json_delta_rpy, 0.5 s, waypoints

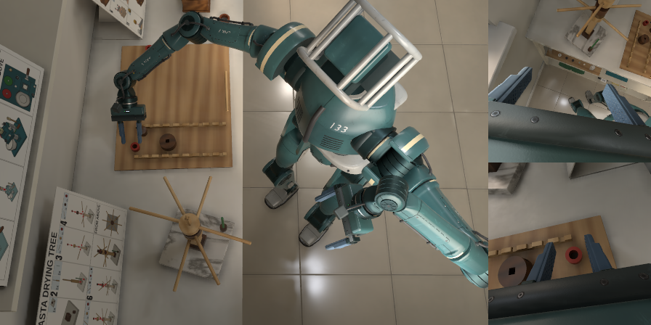R 509 -458 74, 47 61 -64, 79 -62 0, 46. L 313 218 474, 46 -27 -85, -52 -85 -1, 110. Base. Camera 652 295 1614, -24 -26 -94, -76 65 1

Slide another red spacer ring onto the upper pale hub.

{"right": {"position": {"x": -0.3, "y": 0.8, "z": -48.5}, "rotation": {"roll": -0.2, "pitch": 0.1, "yaw": 0.1}}, "base": {"forward": -0.1, "left": -0.1, "turn_left": 0.0}}
